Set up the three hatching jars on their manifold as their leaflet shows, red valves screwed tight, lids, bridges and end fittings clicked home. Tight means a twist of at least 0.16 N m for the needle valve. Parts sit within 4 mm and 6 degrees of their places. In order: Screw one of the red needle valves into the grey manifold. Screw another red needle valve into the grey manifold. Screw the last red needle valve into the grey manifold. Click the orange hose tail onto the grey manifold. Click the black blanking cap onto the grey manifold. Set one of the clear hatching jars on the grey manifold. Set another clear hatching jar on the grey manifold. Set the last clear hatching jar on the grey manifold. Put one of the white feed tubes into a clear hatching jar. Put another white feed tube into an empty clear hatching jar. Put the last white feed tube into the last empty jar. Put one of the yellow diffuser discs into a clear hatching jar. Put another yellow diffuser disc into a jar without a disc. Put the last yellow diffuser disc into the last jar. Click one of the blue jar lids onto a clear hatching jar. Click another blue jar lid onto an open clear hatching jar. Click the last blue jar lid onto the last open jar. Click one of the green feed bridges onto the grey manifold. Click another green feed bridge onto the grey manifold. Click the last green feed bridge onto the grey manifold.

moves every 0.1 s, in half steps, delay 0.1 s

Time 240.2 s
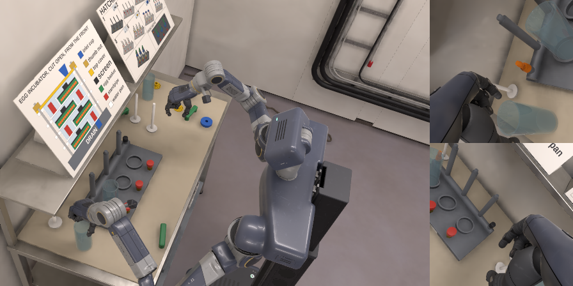C548 R516806548501600499400501494025t515519624i515574625m507544574r490540566l478539559e593805580 L448835437478597486559502419044t515494625i515414625m506457574r490460566l478461559e515820368

L501518498t500496500i500505500
L503506499i500505500
Lt500497500i500505500
Lt500497500i500505500
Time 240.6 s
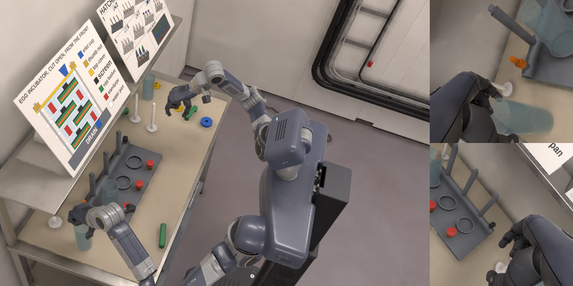C548 R516806548501600499400501494025t515519624i515574625m507544574r490540566l478539559e593805580 L447840437479597486559501419037t515490625i515420625m506457574r490460566l478461559e517822368

Lt500496500i501500500
Lt501495500i501505500
Lt501486499i502515498m500500497r500500497l501500498
Lt501477496i502526494
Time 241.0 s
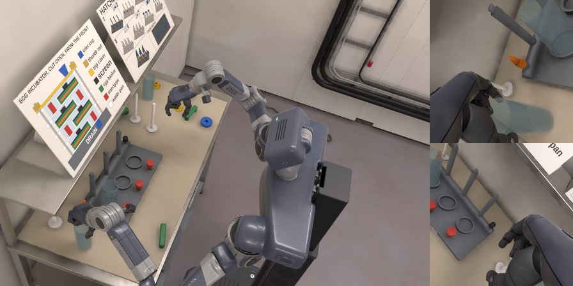C548 R516806548501600499400501494025t515519624i515574625m507544574r490540566l478539559e593805580 L447840437479597486559501419034t515488625i515421625m506457574r490460566l478461559e517822368

Lt501475495i502526494m500500497r500500497l501499497
Lt502473494i503527493m500500497r500500497
Lm500500497r500500497l501500498
Lm500500497r500500497l500500498
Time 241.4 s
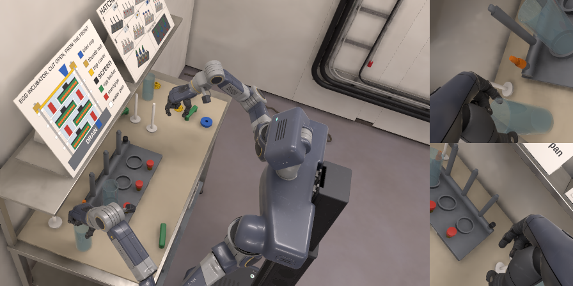C548 R516806548501600499400501494025t515519624i515574625m507544574r490540566l478539559e593805580 L447840437479597486559501419032t515487624i515423625m506457570r490460563l479460556e517822368

Lm500500497l501502499
hold
Lm500500499
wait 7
L503478499
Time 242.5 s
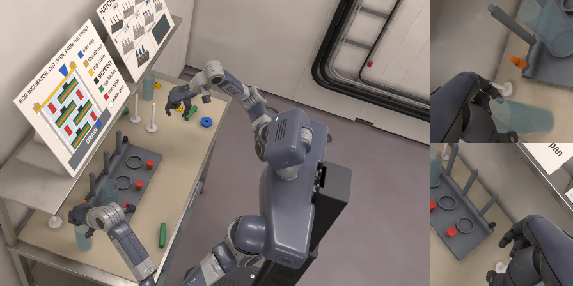C548 R516806548501600499400501494025t515519624i515574625m507544574r490540566l478539559e593805580 L447840437479597486559501419032t515487624i516423625m506456566r490460560l480462555e517822368

L504460499
L514454507502502501500
L524452517503504499500
L537444528503506499500
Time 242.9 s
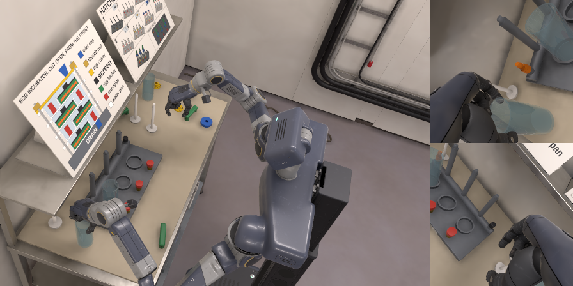C548 R516806548501600499400501494025t515519624i515574625m507544574r490540566l478539559e593805580 L449832438478597487558502419032t515487624i516423625m506456566r490460560l480462555e515819368

L550436537503508497500e480466510
L557432542504508495500e478464513
L560428545506510496500e476460519
L565432549506512496500
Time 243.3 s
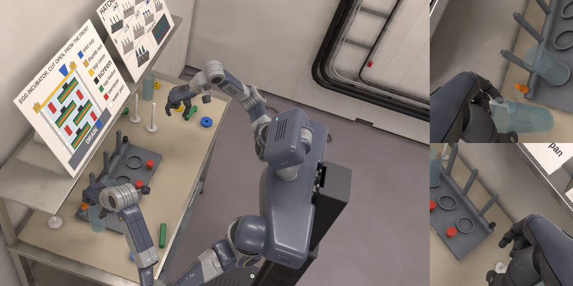C548 R516806548501600499400501494025t515519624i515574625m507544574r490540566l478539559e593805580 L459818447480598491553503415032t515487624i516423625m506456566r490460560l480462555e511813370

L565438551504510495500
L565444557504510495500
L561454560506512496500
L551468560506512496500e481476542
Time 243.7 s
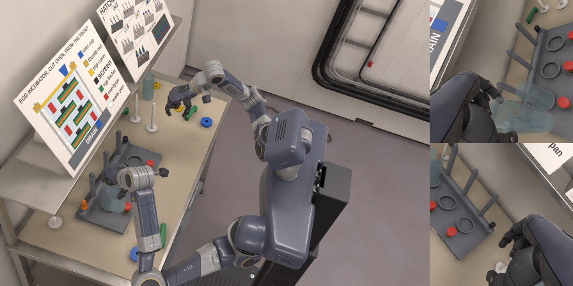C548 R516806548501600499400501494025t515519624i515574625m507544574r490540566l478539559e593805580 L473806459482598496546505411032t515487624i516423625m506456566r490460560l480462555e506804377

L538482560504512495500e483482541
L525498562505512498500e486492540
L511512565504510499500
L496526571506510502500
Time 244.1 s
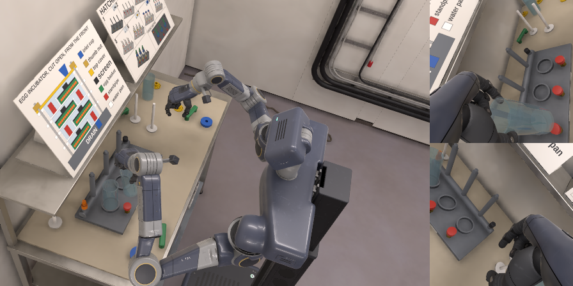C548 R516806548501600499400501494025t515519624i515574625m507544574r490540566l478539559e593805580 L480803473484599501538507408032t515487624i516423625m506456566r490460560l480462555e502801385

L486540576505512504500
L478556573505512504500
L471564568505510504500
L473566558502510505500
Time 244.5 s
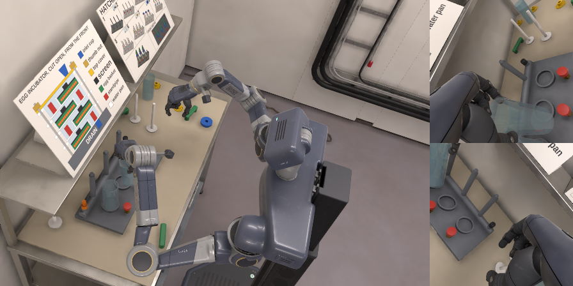C548 R516806548501600499400501494025t515519624i515574625m507544574r490540566l478539559e592805580 L476813490483598505530510405032t515487624i516423625m506456566r490460560l480462555e501805396

L477560547502508505500e504524525
L484546533503506503500
L491532520503504503500
L497516509
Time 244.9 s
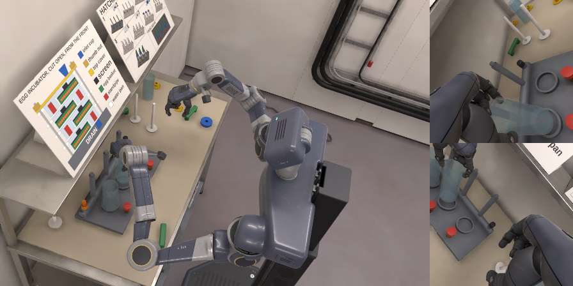C548 R516806548501600499400501494025t515519624i515574625m507544574r490540566l478539559e593805580 L471825500481598507525512404032t515487624i516423625m506456566r490460560l480462555e501810402

hold
hold
L501498496
hold
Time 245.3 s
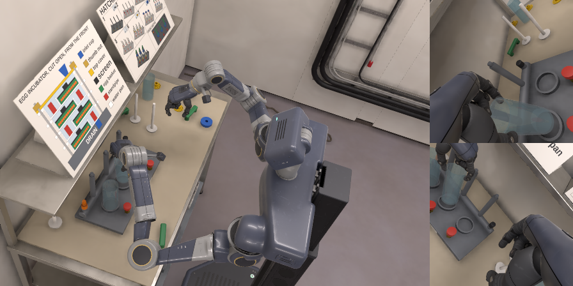C548 R516806548501600499400501494025t515519624i515574625m507544574r490540566l478539559e593805580 L471826501480598508524512404032t515487624i516423625m506456566r490460560l480462555e501812403

hold
L501498496
L499498496
hold
hold
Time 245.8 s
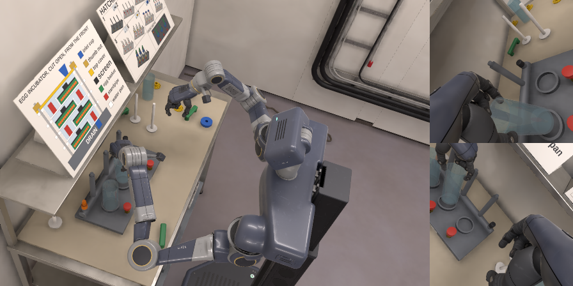C548 R516806548501600499400501494025t515519624i515574625m507544574r490540566l478539559e593805580 L471827500480598508524512404032t515487624i516423625m506456566r490460560l480462555e502812402

hold
L503510497
L503522499499502497500
L501522498
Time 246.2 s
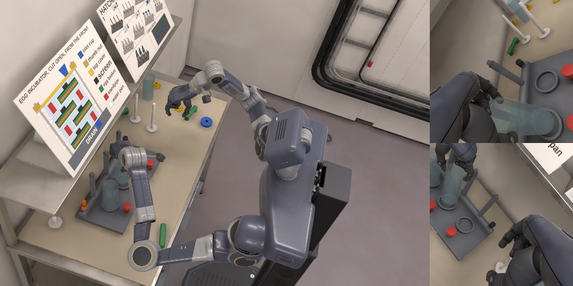C548 R516806548501600499400501494025t515519624i515574625m507544574r490540566l478539559e593805580 L471828500481598508524512404032t515487624i516423625m506456566r490460560l480462555e502813402

L501516498501500498500
L501510496
L503508497
L502506494
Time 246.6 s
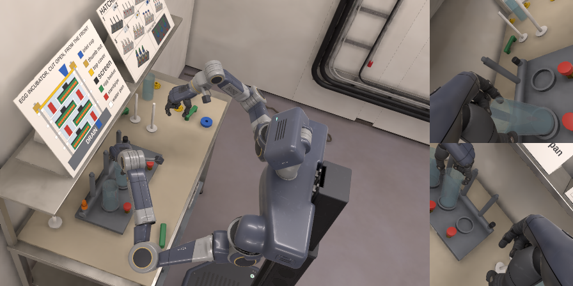C548 R516806548501600499400501494025t515519624i515574625m507544574r490540566l478539559e593805580 L470832500482598508524512404032t515487624i516423625m506456566r490460560l480462555e502815402

L498504493
L498500493499500502500
L501500496497500503500
L506502502492500504500
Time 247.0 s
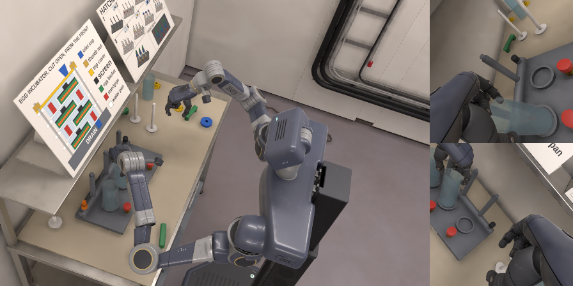C548 R516806548501600499400501494025t515519624i515574625m507544574r490540566l478539559e593805580 L470833499481598507524511404032t515487624i516423625m506456566r490460560l480462555e503816401

L507504509490500505500
L507504511490500505500
L509506510490500505500
L509506510490500505500
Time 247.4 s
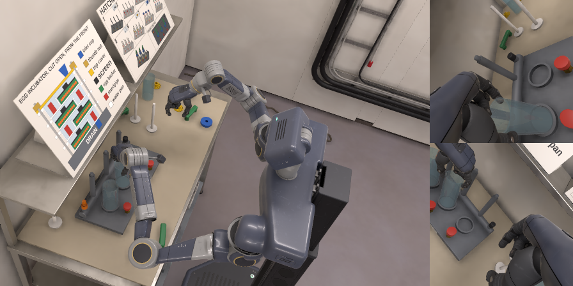C548 R516806548501600499400501494025t515519624i515574625m507544574r490540566l478539559e593805580 L471834502478598500524505403032t516487624i516423625m506456566r490460560l480462555e502814404

L507504509492500506500
hold
L503500499
hold
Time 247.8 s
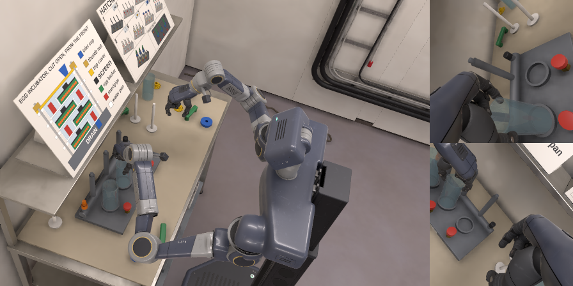C548 R516806548501600499400501494025t515519624i515574625m507544574r490540566l478539559e593805580 L472835503475597495523501403032t516487624i516423625m506456566r490460560l480462555e501812408

hold
Lt500487498i501514498
Lt500501500i500501500
Lt500501500i500498500
Lt500502500i500497500
Lt500503500i500496500
Lt500505500i500494500m500500502r500500502l500500501
Lt500504500m500500505l500500502
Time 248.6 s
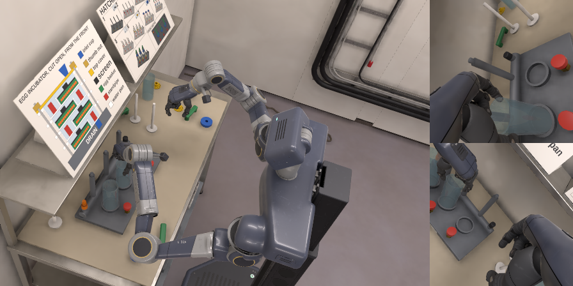C548 R516806548501600499400501494025t515519624i515574625m507544574r490540566l478539559e593805580 L472835503475597496523501403038t515491624i515419625m506456566r490460560l480462555e501812408

Lt500501500m500500506
Lm500500505r500500502l500500502
Lr500500502
Lr500500502
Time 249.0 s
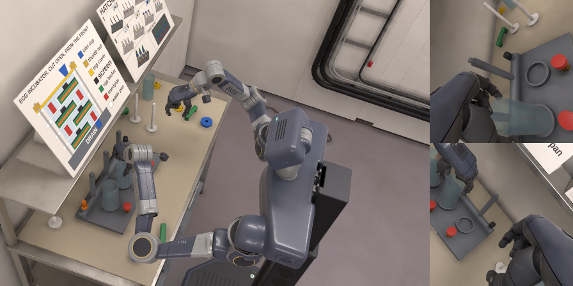C548 R516806548501600499400501494025t515519624i515574625m507544574r490540566l478539559e593805580 L472835503475597495523501403042t515493624i515415625m506457573r491460563l479462557e501812408

Lm500500501r500500502l500500501
L507490498
L518478502r500500502l500499501
L530464504l500499501
L538452501e494472506
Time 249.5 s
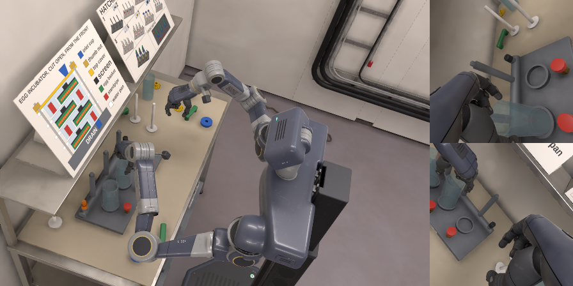C548 R516806548501600499400501494025t515519624i515574625m507544574r490540566l478539559e593805580 L474832504475597496523501403042t515493624i515415625m506457574r491460565l479462559e501811408

L543440492e492464504
L549428481e493462502
L549424475e494464498
L546428472e495464496
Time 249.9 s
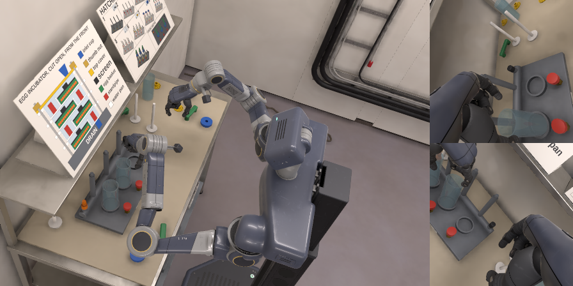C548 R516806548501600499400501494025t515519624i515574625m507544574r490540566l478539559e593805580 L484819502475597496523502403042t516493624i515415625m506457574r491460566l479461559e500804409

L538442475e496468499
L528458480e498478499
L517474487e499486497
L507488492
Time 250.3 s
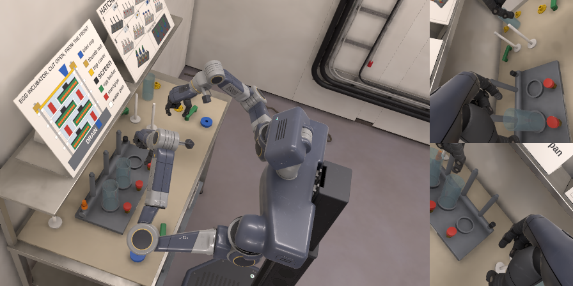C548 R516806548501600499400501494025t515519624i515574625m507544574r490540566l478539559e593805580 L491807498475597496523502403042t515493624i515415625m506457574r491460566l479461559e499798408

hold
hold
hold
B500497500
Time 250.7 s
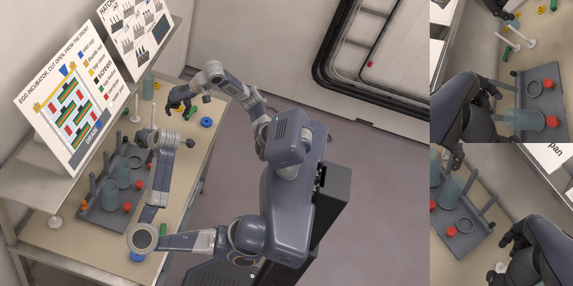C548 R516806548501600499400501494025t515519624i515574625m507544574r490540566l478539559e593805580 L491807497475597496523501403042t515493624i515415625m506457574r491460566l479461559e499796408

B500488500
B500475500
B500463500
B500453500
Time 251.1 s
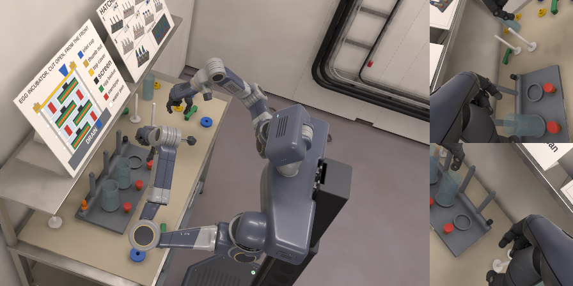C548 R517805554501600500400501494025t515519624i515574625m507544574r490540566l478539559e594805585 L493807502476597496523502403042t515493624i515415625m506457574r491460566l479461559e500796413

B500446500
B499443500
B499445500
B500449500
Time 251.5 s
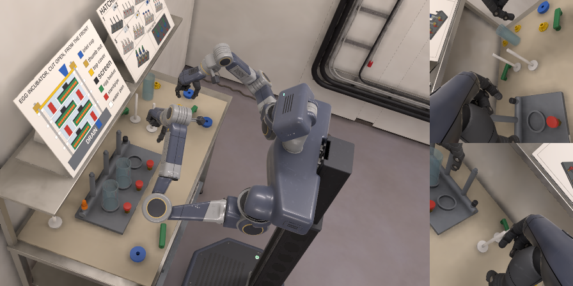C548 R525806578501600499400501494025t515519624i515574625m507544574r490540566l478539559e601805606 L500807527475597495523501403042t515493624i515415625m506457574r491460566l479461559e507796434

B500456500
B500465500
B500477500
B500490500
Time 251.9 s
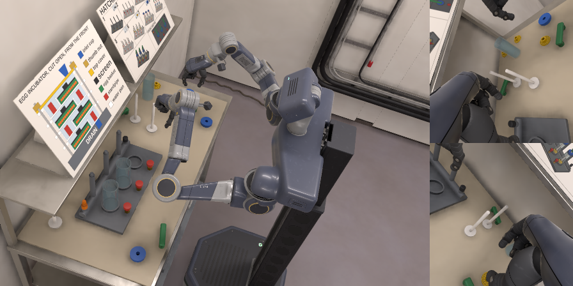C548 R530806595501600499400500494025t515519624i515574625m507544574r490540566l478539559e606805625 L505807544475597495523501403042t515493624i515415625m506457574r491460566l479461559e512796453

hold
hold
hold
hold
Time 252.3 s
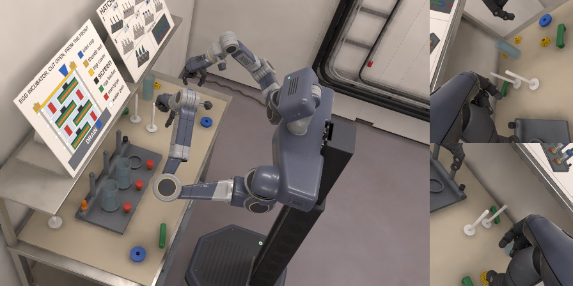C548 R530806595501600500400501494025t515519624i515574625m507544574r490540566l478539559e607805628 L505807544476597496524502403042t515493624i515415625m506457574r491460566l479461559e513797455

hold
hold
hold
hold
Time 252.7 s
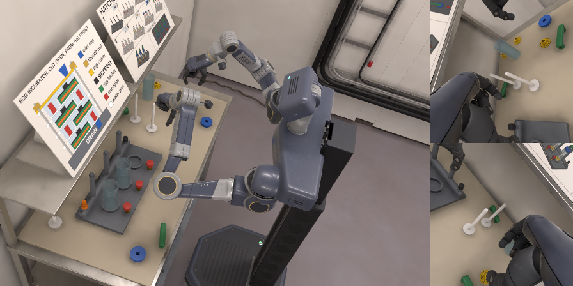C548 R530806596501600499400500494025t515519624i515574625m507544574r490540566l478539559e607805627 L506807545475597495523501403042t515493624i515415625m506457574r491460566l479461559e513796456

hold
R487508508506498502500t500496500i500504500 L499498480500498500500i500499500
R471516522509494503500t500488500i500512500 L495498460
R453524532516490503500t500486500i500515500 L491500437501496498500
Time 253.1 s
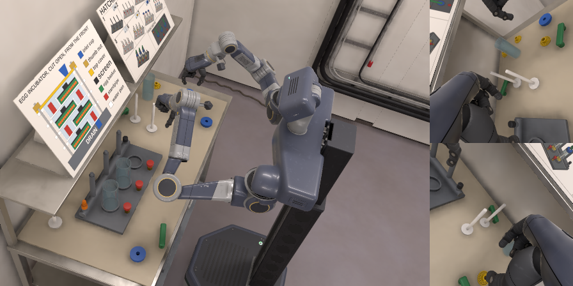C548 R528807598500600502400500493028t515517624i515576625m507544574r490540566l478539559e607805627 L505807542475597495524501403042t516493624i515414625m506457574r491460566l479461559e513797454

R440532538521488505500 L486500419501494496500
R431538544523488506500e480508495 L484500407501492496500e512520426
R428540548525486507500e479506495 L486498404501492498500e516520421
R426540552527486508500e475510493 L486498402501494498500e522522425
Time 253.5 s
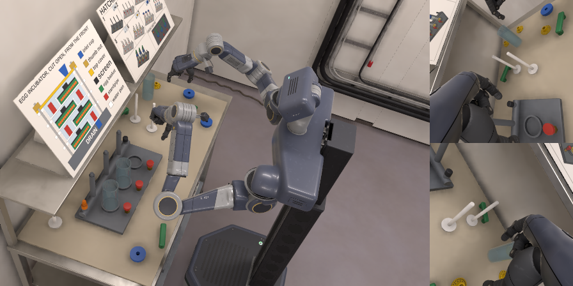C548 R514815607496599516401499484047t515505624i515590625m507544574r490540566l478539559e603807626 L502807525477597495529502404042t515493624i515414625m506457574r491460566l479461559e515801441

R426540552526486509500e472512490 L486498404501494498500e526526427
R426542552526486509500e472512490 L484498403501492498500e531524430
R429542551527486508500e470510489 L484500403501492496500e534524434
R433538546525486507500e468506489 L484500401501492496500
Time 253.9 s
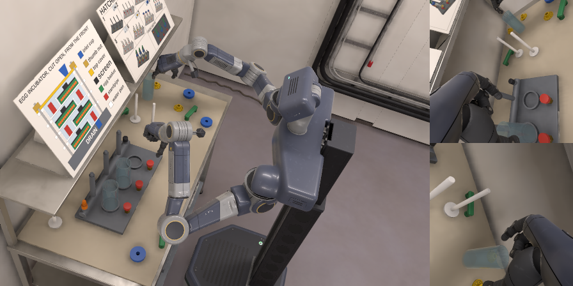C548 R497824620488593534404498473047t515504624i515590625m507544574r490540566l478539559e597809624 L499807504479598495534503406042t515493624i515414625m506457574r491460566l479461559e520806425

R441532541521488507500 L484498401501492498500
R457524531516492508500 L486498404501492498500
R471516522511494504500 L485500405499494496500
R486508510506496502500 L486500414499494496500
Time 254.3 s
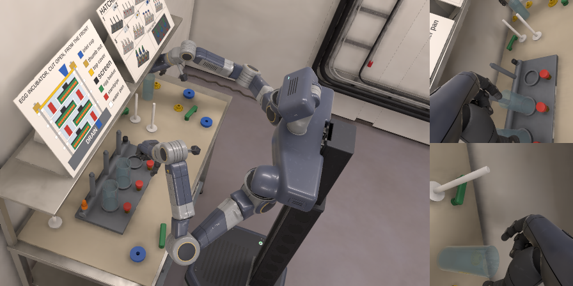C548 R485830628482587545406499465047t515504624i515590625m507544574r490540566l478539559e592810622 L495807483481598496539504408042t515493624i515414625m506457574r491460566l479461559e529812412

L488498426501494498500e531506466
L492498444e530494464
L495498460500496500500e527484467
R502498501 L499500480e516488480
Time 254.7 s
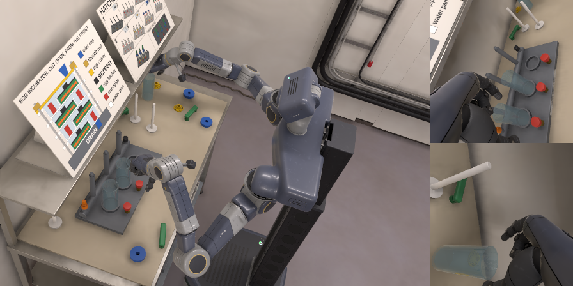C548 R484831629481587546407499464047t515504624i515590625m507544574r490540566l478539559e590811622 L493807468483598496542503409042t515493624i515414625m506457574r491460566l479461559e537814403

L502500494
hold
hold
hold
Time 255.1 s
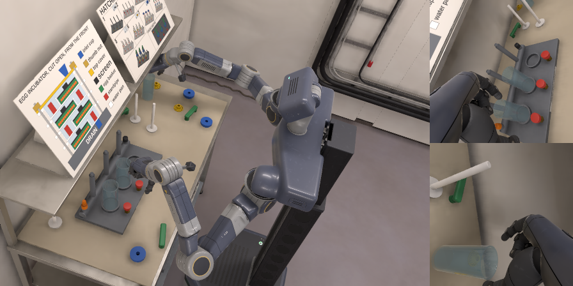C548 R484831629481587546407499464047t515504624i515590625m507544574r490540566l478539559e590811622 L492807467483598495543503410042t515493624i515414625m506457574r491460566l479461559e539812401

hold
L502498501
R504498501 L503498503
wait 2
L503500499
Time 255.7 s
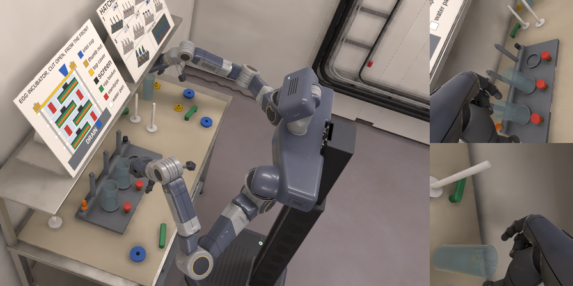C548 R484831629481587546407499464047t515504624i515590625m507544574r490540566l478539559e590811622 L492807467483598495543503410042t515493624i515414625m506457574r491460566l479461559e539812401

hold
R502508501t500506500i500494500
R500528506499500502500
R499540510i500494500
R499538510t500505500i500494500
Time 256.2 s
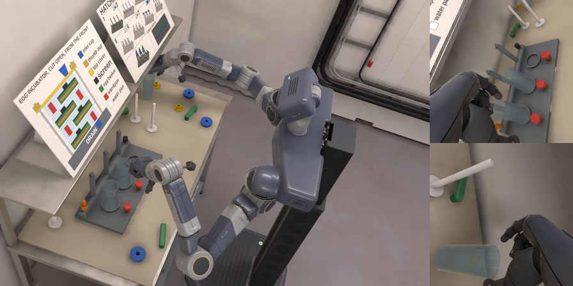C548 R484834630481587546407498464041t515508624i515585625m507544574r490540566l478539559e591812621 L492807467483598495543503410042t515493624i515414625m506457574r491460566l479461559e539812401

R500526506i500495500
Rt500504500i500495500
R503500499502500501500t500499500i500495500
Rt500503500i500496500
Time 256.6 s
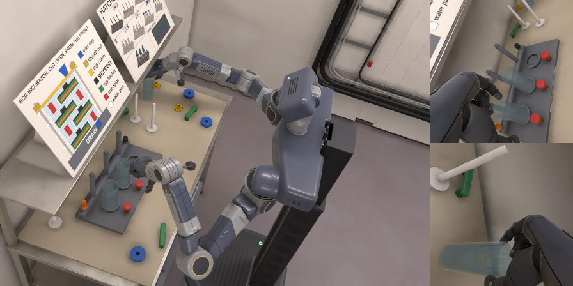C548 R483840631480587546407498464034t515512624i515580625m507544574r490540566l478539559e591816620 L492807467483598495543503410042t515493624i515414625m506457574r491460566l479461559e539812401

Rt500514499i501487499m500500498r500501498l501500498
Rt501525496i502479496m500500497r500500497
Rt502527495i503476494m500500497l501500497
Rt502528494i503473493m500500497r500500497
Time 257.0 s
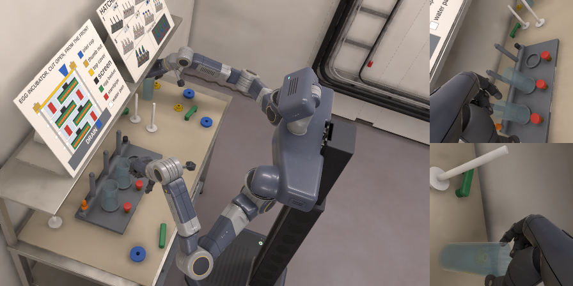C548 R483840631480586546407498464032t515514624i515578625m507544572r490540564l479539558e592816620 L492807467483598495543503410042t516493624i515414625m506457574r491460566l479461559e539812401

Rm500500497r500500497l500500498
Rm500500497l500500498
Rm500500497r500500497l500500498
Rl501499499
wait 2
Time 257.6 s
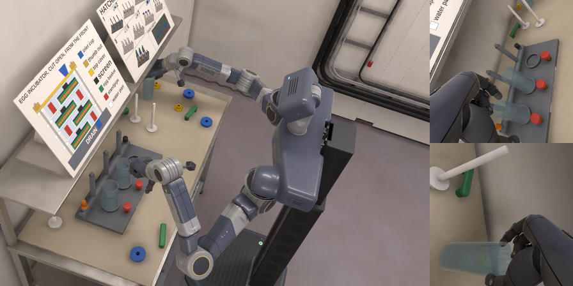C548 R483840631480586546407498464031t515514624i515577625m507544567r491540559l479539554e592816620 L492807467483598495543503410042t515493624i515414625m506457574r491460566l479461559e539812401

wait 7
R502480501
R503464499
R504462489497498501500e496480505
R508468473497494501500e501486504
